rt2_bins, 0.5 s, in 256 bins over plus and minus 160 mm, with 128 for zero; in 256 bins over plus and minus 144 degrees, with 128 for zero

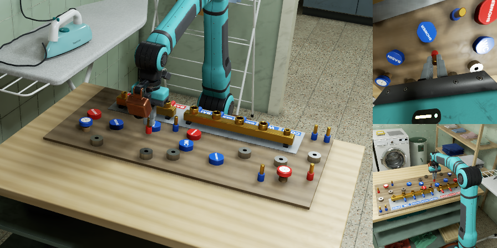R 731 89 71, -1 0 -100, -15 99 0, 10. Base. Camera 2171 1005 1004, -77 -42 -48, -50 86 6

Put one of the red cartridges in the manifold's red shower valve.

0 74 86 162 128 128 128 255 128 128 128
